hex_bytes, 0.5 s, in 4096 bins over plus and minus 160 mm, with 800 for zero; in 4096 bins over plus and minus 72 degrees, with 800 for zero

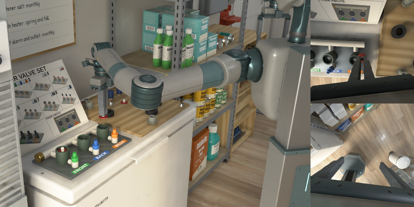R 600 530 2076, 0 100 0, 97 0 23, 128. L -188 729 1587, 0 100 1, 37 -1 93, 9. Base. Camera 1691, 1 40 92, 100 -4 0

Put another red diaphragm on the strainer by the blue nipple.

80080080080080080000084126581A800800800FF4800800800
